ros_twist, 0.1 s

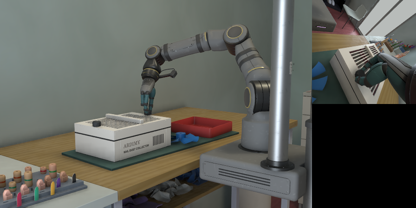R 466 77 126, 0 0 -100, -30 95 0, 12, tips 14 22 104, 13 54 105, 5 38 52. Base. Camera -517 1225 385, 63 -76 -15, -77 -63 -1

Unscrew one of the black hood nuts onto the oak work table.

twist: {linear: {x: 0.000, y: 0.000, z: 0.000}, angular: {x: 0.00, y: 0.00, z: 0.00}}
gripper: {position: 0.000}
thumb: {thumb_x: 0.000, thumb_y: 0.000, thumb_z: 0.000}
index: {index_x: 0.000, index_y: 0.000, index_z: 0.000}
middle: {middle_x: 0.000, middle_y: 0.000, middle_z: 0.000}
cmd_vel: {linear: {x: 0.000, y: 0.000}, angular: {z: 0.00}}
